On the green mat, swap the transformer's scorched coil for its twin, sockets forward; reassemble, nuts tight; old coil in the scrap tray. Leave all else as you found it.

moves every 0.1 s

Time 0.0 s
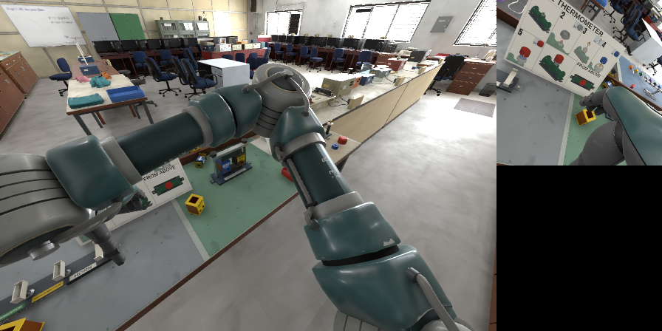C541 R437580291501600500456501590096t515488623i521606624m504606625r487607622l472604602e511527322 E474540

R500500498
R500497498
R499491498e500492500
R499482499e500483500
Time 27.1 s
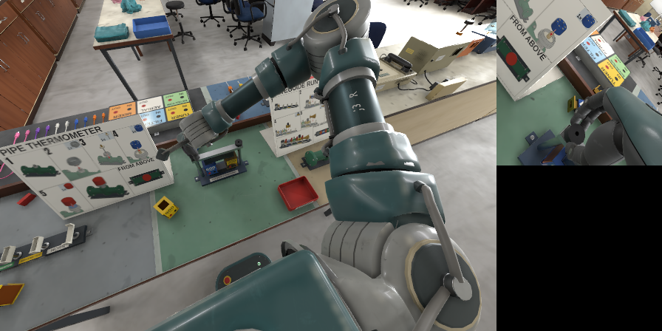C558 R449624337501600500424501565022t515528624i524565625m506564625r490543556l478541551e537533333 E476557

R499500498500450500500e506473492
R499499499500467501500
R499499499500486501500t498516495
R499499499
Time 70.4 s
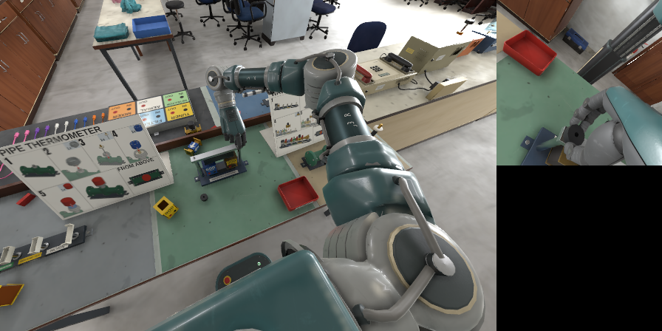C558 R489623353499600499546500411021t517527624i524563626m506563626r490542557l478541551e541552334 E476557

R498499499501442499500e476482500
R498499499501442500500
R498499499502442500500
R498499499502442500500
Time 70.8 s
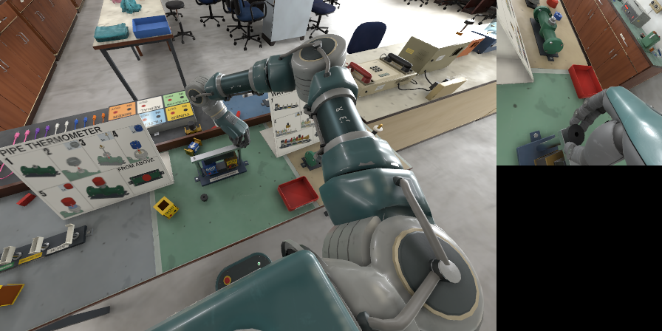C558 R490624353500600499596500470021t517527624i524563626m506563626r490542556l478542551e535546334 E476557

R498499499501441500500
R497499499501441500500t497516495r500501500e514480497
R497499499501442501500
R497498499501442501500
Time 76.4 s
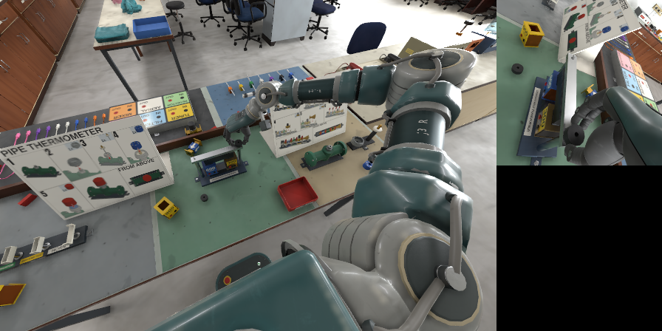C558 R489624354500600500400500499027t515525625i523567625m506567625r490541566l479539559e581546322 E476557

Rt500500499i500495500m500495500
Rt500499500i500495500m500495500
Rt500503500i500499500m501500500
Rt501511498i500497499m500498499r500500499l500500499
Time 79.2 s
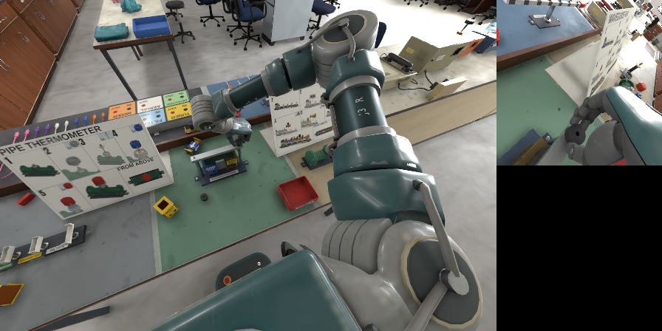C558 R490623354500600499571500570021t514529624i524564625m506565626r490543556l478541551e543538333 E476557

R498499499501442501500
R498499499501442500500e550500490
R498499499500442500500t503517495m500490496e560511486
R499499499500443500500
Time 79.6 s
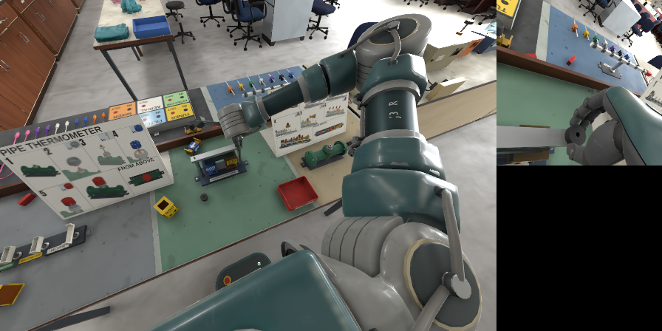C558 R489623354500600499499501600021t513528624i524563625m506565625r490543556l478541551e561538330 E476557

R499499499500444501500e557517478
R499499499501447500500
R499499498501452500500
R499499498501457500500
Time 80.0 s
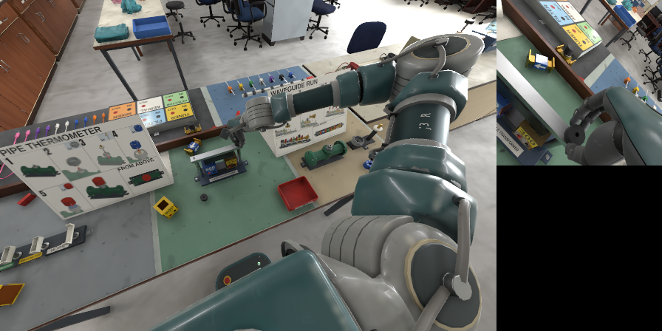C558 R489623353501600500434501576021t515527625i524563625m506564625r490543556l478541551e579541322 E476557

R499499499500473501500
R499499499500488501500
hold
hold
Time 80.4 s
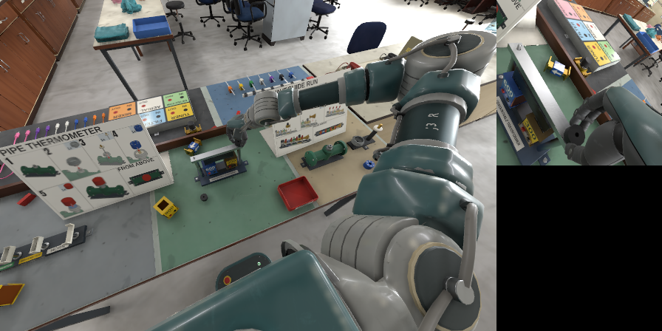C558 R489623354500600500422500563021t515527625i524563625m506564625r490543556l478541551e581540320 E476557

hold
R498500499500503500500t501510498i499496499m500496499
R498500499500505500500t500499500i500499500m500499500e502508500
R499500498500511500500i500501500m500501500e503513500
R499500498500519500500t500499500i500502500m500502500
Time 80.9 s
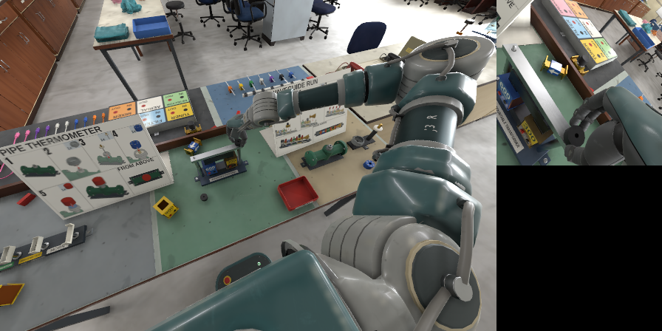C558 R489623354500600499427500568024t514525625i524563625m506564625r490543556l478541551e582542321 E476557

R500500498500535500500t501499500i500503500m500503500e492519507
R500500499500550500500t501498500i500503500m500503500
R499500498500559500500t501496500i500507500m500505500r500498503l500499501
R498499499501561500500t500497500m500505500r500499503l501498505
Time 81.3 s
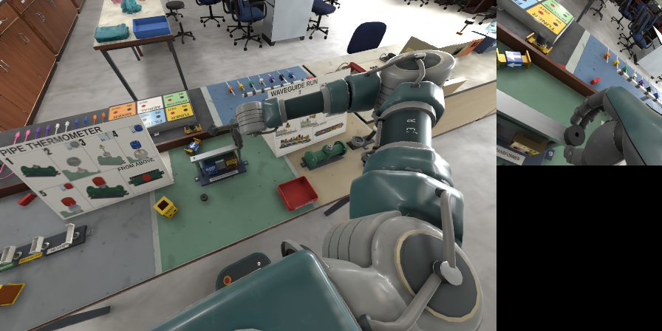C558 R489624354499600499479501598031t515523625i524568625m506569625r490543557l478541551e574548326 E476557

R498500498501561499500t500499500r500498507l500499504e447503522
R500500498500561499500l500499503
R500499498500560499500r500500503l500500502e450504514
R500499497499560499500r500500502
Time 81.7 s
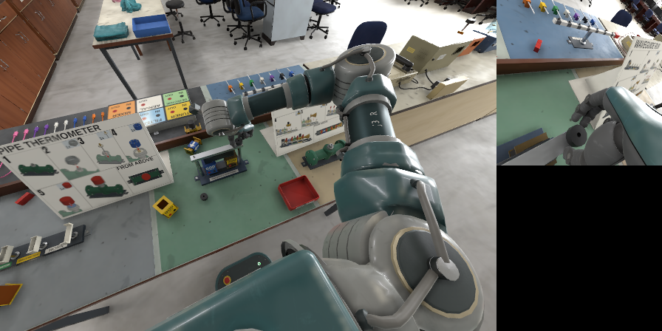C558 R489623354499600500558501581036t515521625i524572625m506572625r490541563l478540556e554550333 E476557

R500500497499560499500r500500502l501500502
R500501497499560499500
R500499499500560500500r500500502l501500502
R499499499500560500500
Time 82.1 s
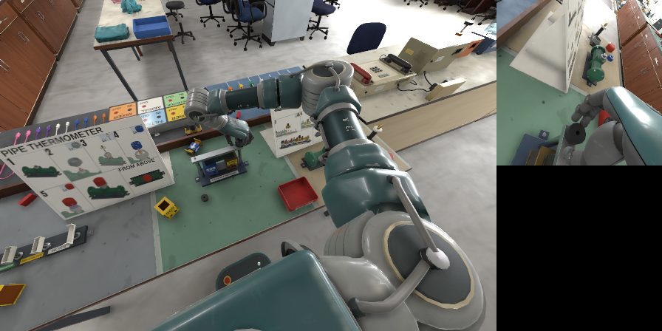C558 R489624353499600500599501512036t515521625i524572625m506572625r490541565l479539558e542558334 E476557

R500499499500560500500
R500499498500560500500
R500500498500560500500e496474502
R500500498500559500500
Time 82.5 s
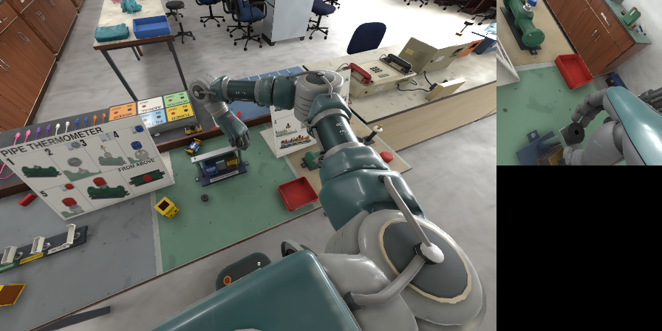C558 R489625353499600499576500435036t515521625i524572625m506572625r490541566l479540559e539558334 E476557

R500496501501560500500
R501499498499560500500
R502500499500560500500e534491497
R501500499500560500500
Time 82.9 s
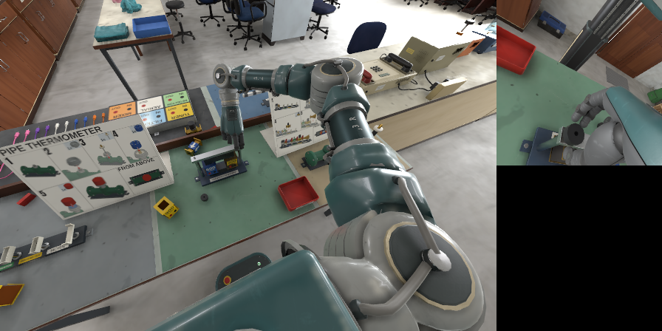C558 R489624353500600499502499400036t515521625i524572625m506572625r490541566l479540559e548554334 E476557

R500499499501560500500
R500500498501560501500
R500499498501560501500
R500499498501559501500
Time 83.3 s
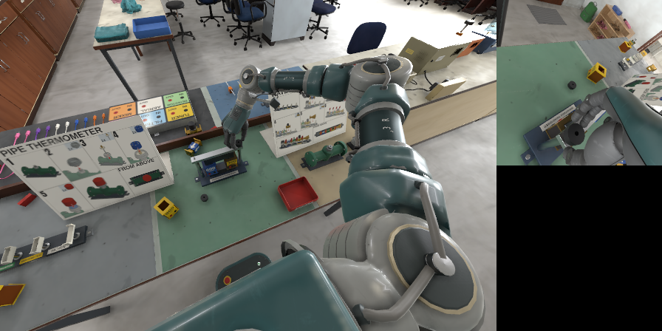C558 R489624354500600500427500431036t515521625i524572625m506572625r490541566l479540559e568552328 E476557

R499500498500555501500
R499500498501551500500e530486483
R499500497501538500500
R498498497501520501500
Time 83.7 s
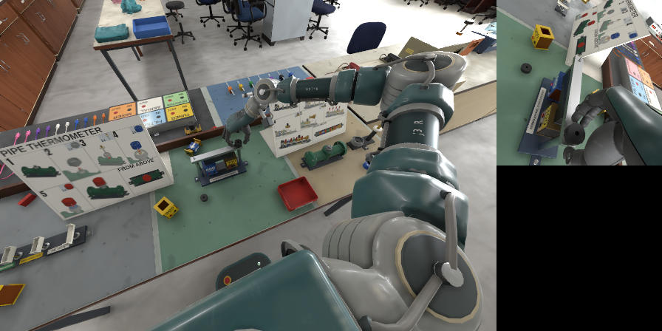C558 R489624354501600500400501493036t515521625i524572625m506572625r490541566l479540559e580547322 E476557

hold
hold
hold
R500500498
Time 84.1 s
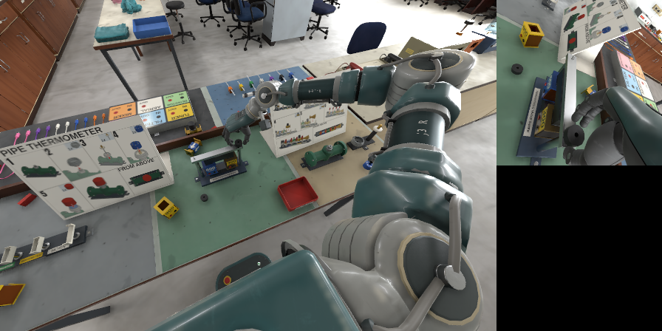C558 R489624354500600500400500499036t515521625i524572625m506572625r490541566l479540559e581547321 E476557

hold
R500500498
R500500498
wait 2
Rt500504500i500497500m500497500
Rt500507500i500495500m500495500
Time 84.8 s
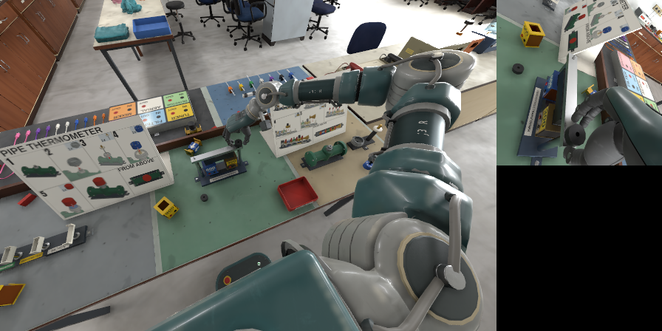C558 R489624353500600500400500498032t515523625i524570625m506571625r490541566l479540559e581547321 E476557

Rm500495500
Rt500506500i499495500m500495500
R499499498t500501499i500495500m500495500
Ri500495500m500498500
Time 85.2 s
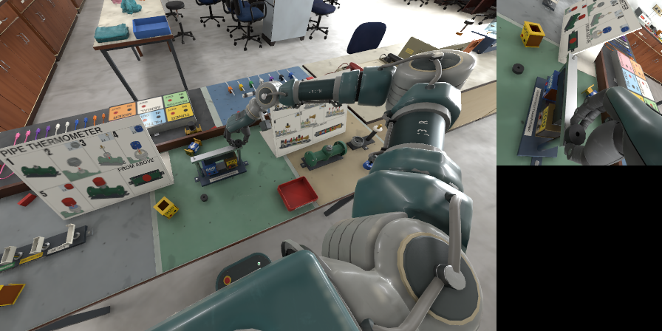C558 R489624353500600500400500498024t515526625i524565626m506566626r490541566l479540559e581547321 E476557

Rt500507498i500499499m500498499
Rt501515497i499497499m500496498r500500497l500500499
Rt502521495i499495498m500493497l500500497
Rt502520494i499493498m500492497r500500497
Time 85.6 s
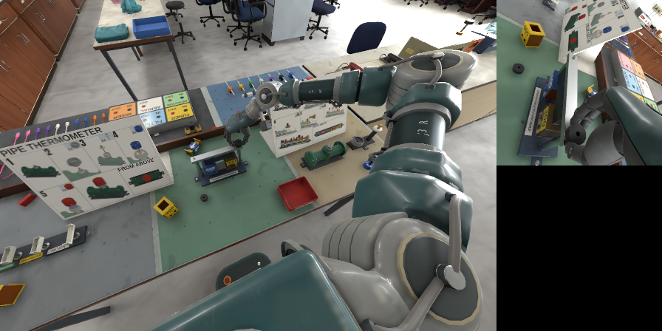C558 R489624353500600500400500498022t515529625i524565625m506566625r490541564l478540557e581547321 E476557

R499499498500497500500i499492498r500500497l501501498
R499499498500480499500r500500497l501501498
R499499498500461499500t501518495l501501498
R499499498500448500500m499491497r500500497l500500498
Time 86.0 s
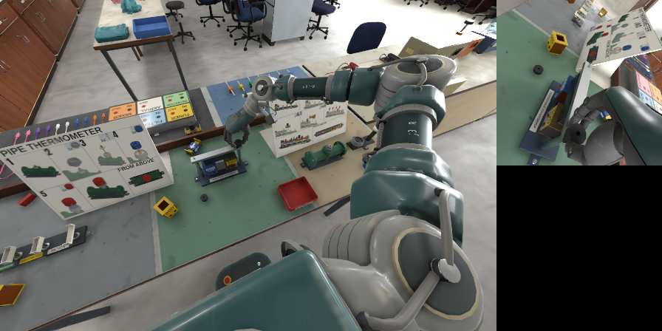C558 R489624353501600500406500465021t516529624i524564625m507566625r490541561l479541554e578549323 E476557

R499499498500444501500
R499499498500443500500r500501497l500500498
R499499498500442500500
R499499498500442499500
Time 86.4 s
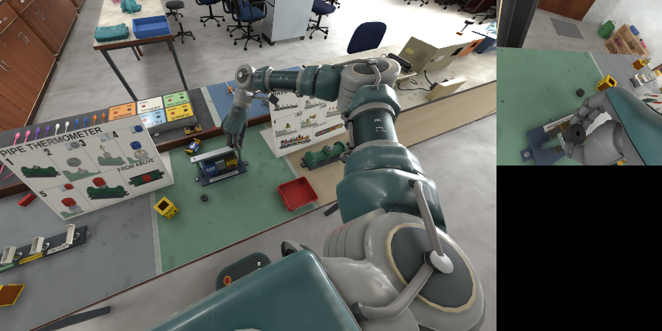C558 R489624353499600500459499409021t516529625i524564625m506565625r490541558l478541552e561554330 E476557

R499499497500442499500r500501498l500501498
R499499497501442499500
R499499497501442499500
R499499498501442499500e465493503
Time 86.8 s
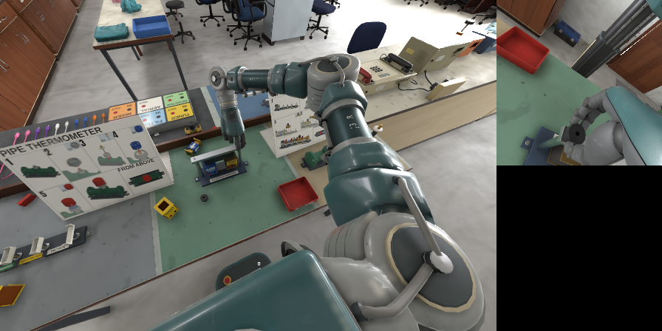C558 R489624353499600500537500407021t517528625i524564625m506564625r490542556l478542551e544554334 E476557

R499499498501442499500e469487502
R499499498501442499500t498519494r499501500
R499499498501442499500e487484499
R499499498501442499500
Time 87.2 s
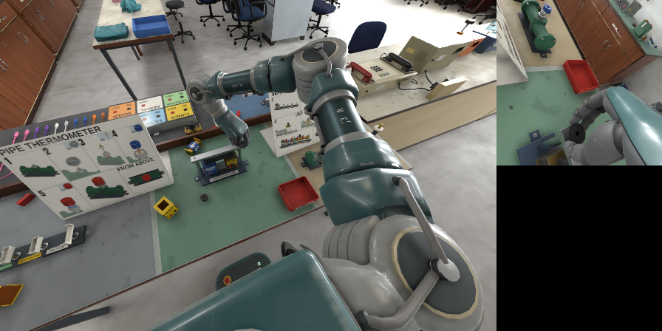C558 R489623353499600499592500461021t517529625i524565625m506565625r490543556l478542551e536548334 E476557

R499499498501442500500
R499499499501442500500t497518494
R499499499501441500500
R499499499501441500500e520483497
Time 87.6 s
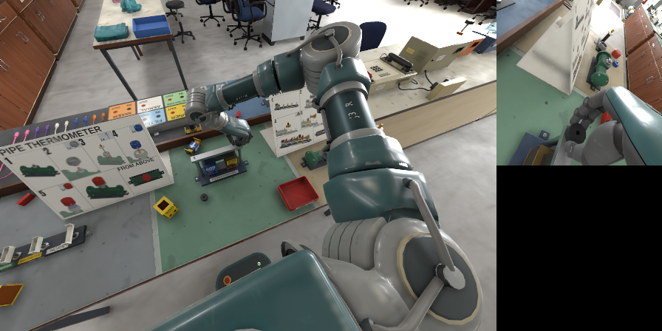C558 R490623353500600499592500539021t516530624i524565625m506566626r489543556l478542551e539542334 E476557

R499498499501442500500t497517495m500491496
R499499499501442500500
R499499499501442501500
R499498499501442501500e553501488
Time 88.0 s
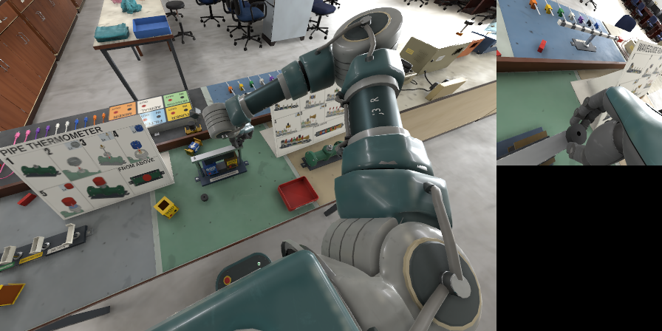C558 R489624353500600499536501593021t513529624i524564625m506566625r489543556l478542551e551537332 E476557

R500499499500442500500t501517495e558510485
R500499499500443500500e560516481
R500499499501445500500e558518478
R500499499501448501500
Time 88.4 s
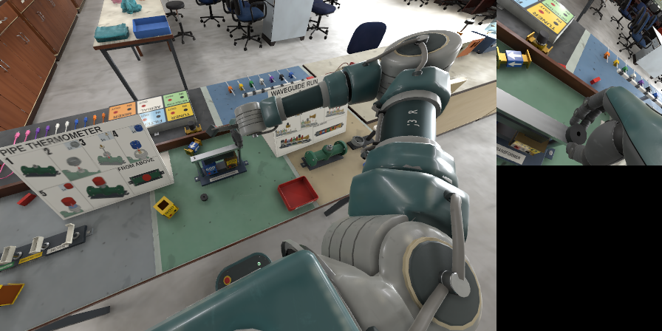C558 R489624353500600500460501592021t514529625i524564625m506566625r489543556l478542551e573541325 E476557

R500499499500452500500
R499499499500458500500
R499499500500474501500
hold
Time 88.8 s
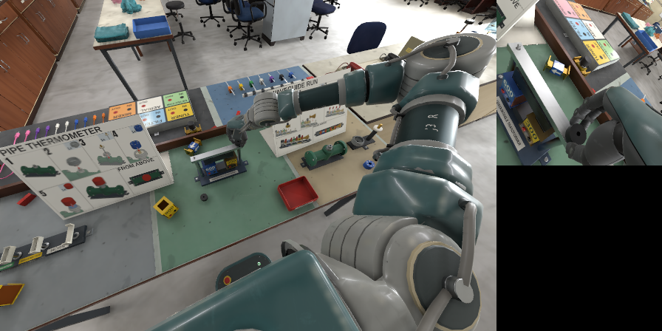C558 R489624353500600500422500563021t514529625i524564625m506566625r489543556l478542551e581541320 E476557

hold
hold
R499499500500503500500t501513497i499495499m500494498
R499500500500505500500t500504499i500499499m500498499e502507500
R499500499500511500500t500499500i500501500m500501500e503512500
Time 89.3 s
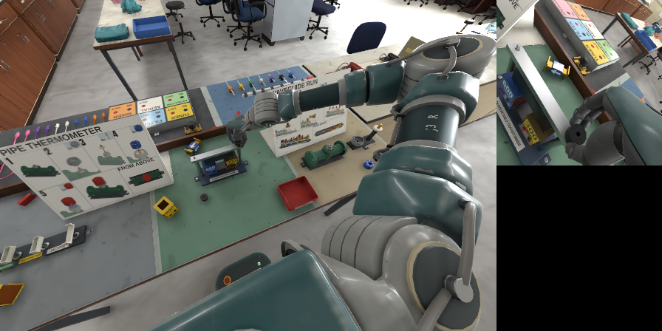C558 R489624353500600500424500565022t514528625i524564625m506566625r489543556l478542551e582542320 E476557

R499500499500519499500t500499500i500502500m500502500
R499500499500536499500t500499500i500502500m500502500e491520508
R499500499500551500500t501498500i500503500m500502500
R499500498500559501500t501495499i500506500m500506500r500499502l500499501
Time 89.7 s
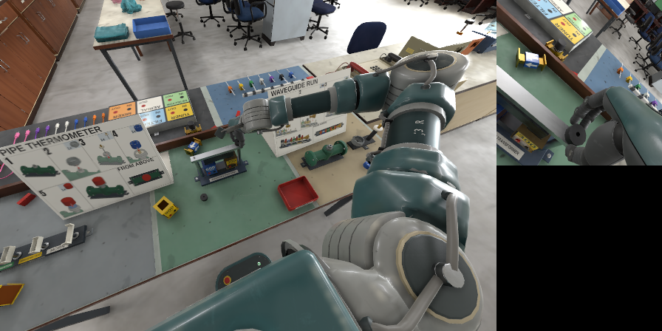C558 R489624353500600499459501591027t514525625i524566625m506568625r489543556l478542551e578548323 E476557

R498499498501560500500t501495499m500504500r501498503l500499503e451505524
R498499498500561499500i499503500r501497504l501498506e446500522
R499500498500561499500t500499500i499501500r500499506
R500501498500561499500t500501500l500500502e451508514
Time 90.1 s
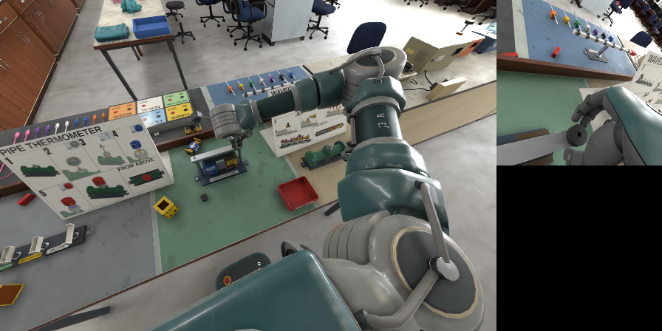C558 R489623354499600500540501592036t515521624i524572625m506572625r490540561l478539556e559549332 E476557

R500499497500560499500r500499503l500500502
R500500497499560499500r500500502
R500501497499560500500r500500502
R500499499500560500500l501500502
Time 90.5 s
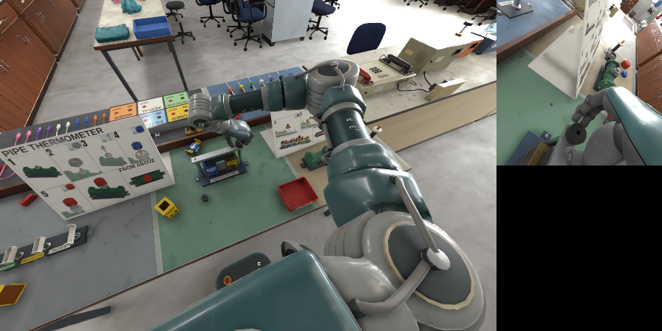C558 R489625353499600500595501532035t515522624i524572625m506572625r490540565l478539558e544557334 E476557

R500499498500560500500r500500501
R499499498500560500500r500500501
R499499498500560500500
R500499499500560500500e496474502
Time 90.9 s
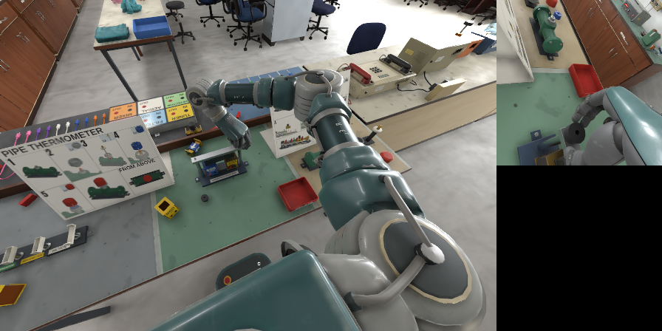C558 R489625353499600500587500451035t515522624i524572625m506572625r490540566l479539559e539562334 E476557

R501500499500560500500
R501497501501560500500
R501500497499559500500
R501500499500559500500e534492497
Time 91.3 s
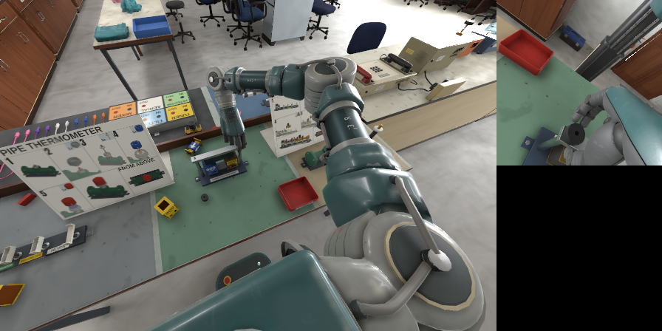C558 R489624353500600500523500403035t515522624i524572625m506572625r490540566l479539559e545556334 E476557

R500500499500560501500
R500499499501560501500
R500499497501560500500
R500499498501560500500
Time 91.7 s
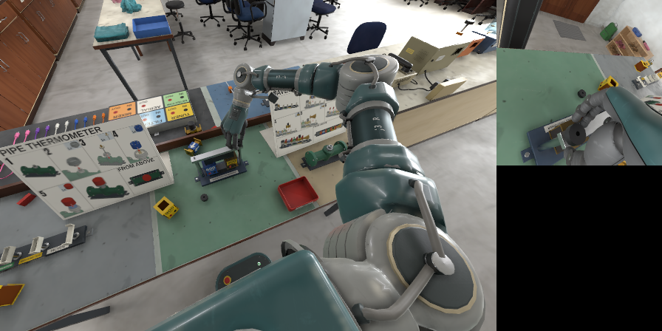C558 R489624353501600500443500418035t515522624i524572625m506572625r490540566l479539559e563553330 E476557

R500499498501559501500
R500500498501555501500
R499500498501551501500e531484482
R499500497501539501500
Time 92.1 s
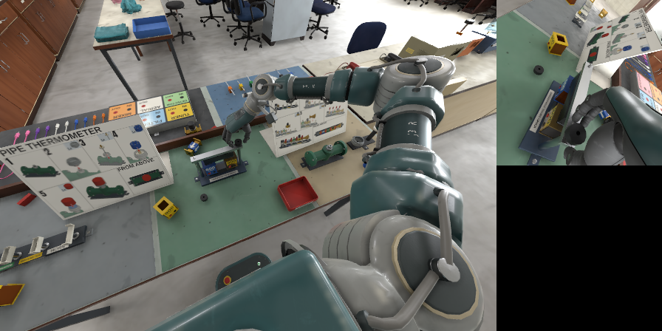C558 R489624354501600500402501481035t515522624i524572625m506572625r490540566l479539559e579548323 E476557

R499499497500520501500
R499499498
R499500499500500500500
hold
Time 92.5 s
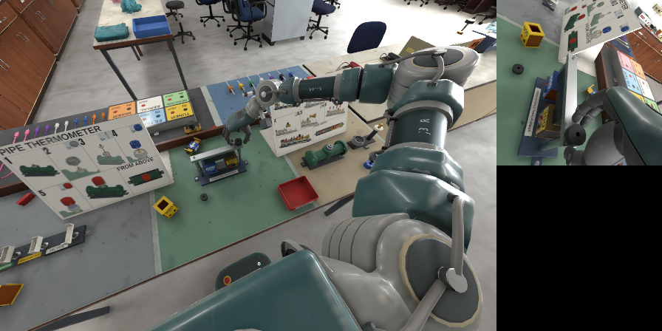C558 R489623354500600499400500499035t515522624i524572625m506572625r490540566l479539559e581545321 E476557

Rt500502500i500498500m500497500
Rt500504500i500495500m500495500
hold
Rt500504500i500495500m500495500
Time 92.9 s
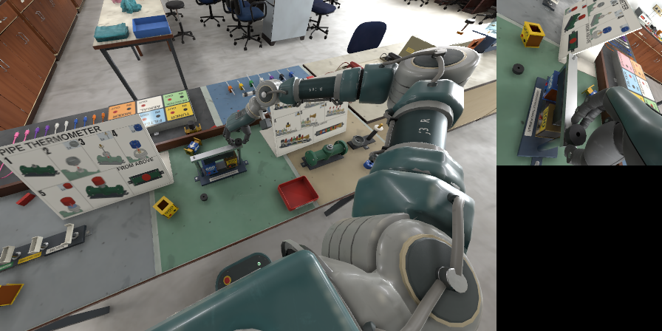C558 R489623353500600500400500498028t515525624i524568625m506568625r490540566l479539559e581545321 E476557

Rt500503500i500495500m500495500
Rt500500501i500495500m500495500
Rt500501500i500499500m500499500
Rt501509498i499497499m500497498r500500498l500500499
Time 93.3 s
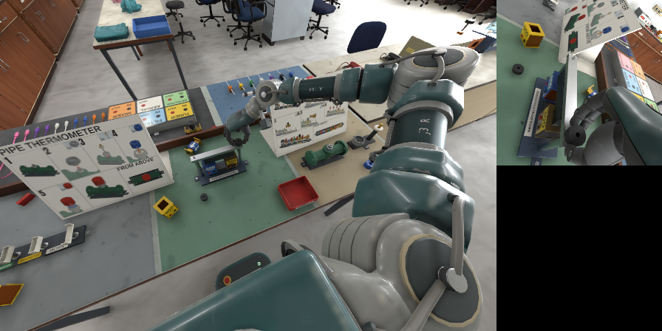C558 R489623353500600500400500498025t515525625i524564626m506565626r490540566l479539559e581545321 E476557

Rt502516496i499494498m500494497r500500497l500500497
Rt502517495i499493498m500493497
R499499498500497500500t501517495i499491497m500491497r500500497l501500497
R499499498500480499500r500500497e494513505
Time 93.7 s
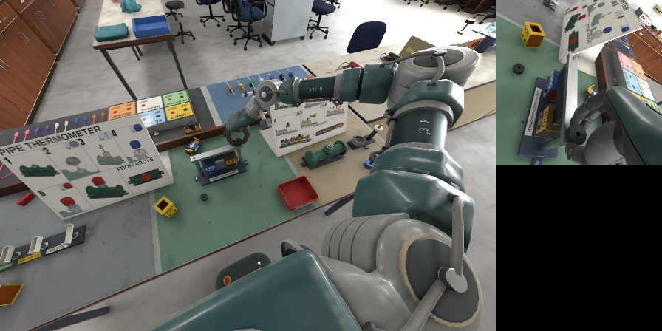C558 R489623353500600500400500497022t515528624i524564625m506565625r490540563l479539556e581546321 E476557

R499499498500461499500l501501498
R500499498500449500500r500500497l500500498
R500499498500444501500
R500499498500442500500r500501497l500500498
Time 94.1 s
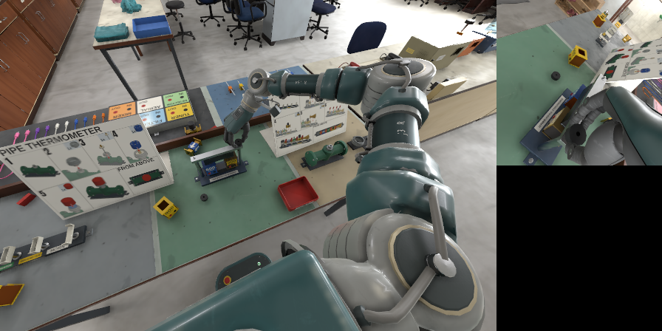C558 R489624353500600500420500439021t515528624i524564625m506564625r490540560l479540554e571552327 E476557

R499499498500442500500
R499499498500442500500
R500499498500442500500r500501498l500501499e450497512
R500499498501442499500
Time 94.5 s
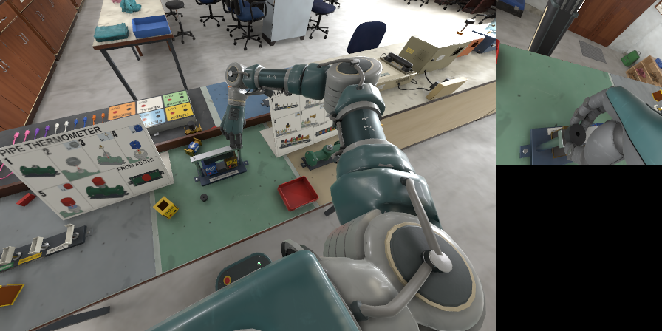C558 R489623353499600499488499401021t516527624i524564625m506564625r490541557l479540552e552554333 E476557

R499498498501442499500
R499498498501442499500r499501499l500501499
R499499498501442499500e472488501
R499499498502442499500e475477500
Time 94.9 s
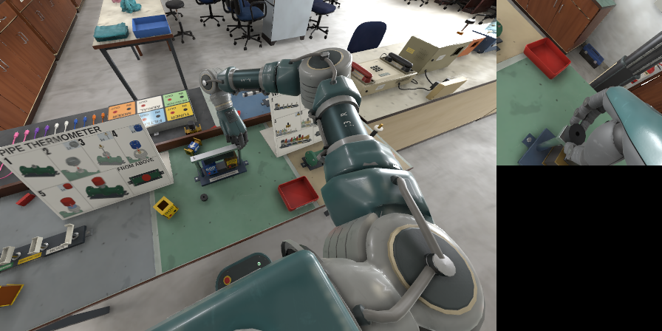C558 R489624353499600499563500422021t517527624i524564625m506564625r490542556l478542551e538551334 E476557

R499498499501442500500
R499498499501442500500e492478498
R499499499501442500500t498516496r500501500
R498499499502442500500
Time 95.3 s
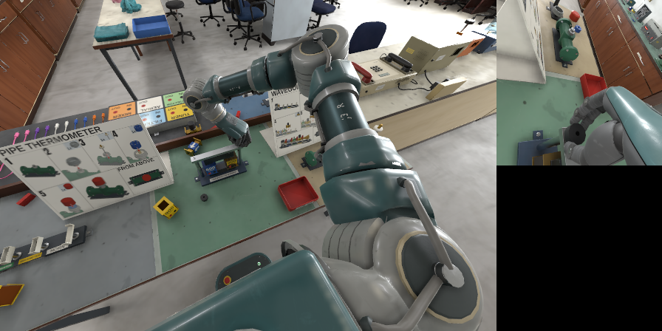C558 R490624353500600499600500490021t517528624i524565625m506564625r490542556l478542551e535542334 E476557

R498499499501442500500
R498499499501442500500
R499499499501441500500
R499499499501441501500
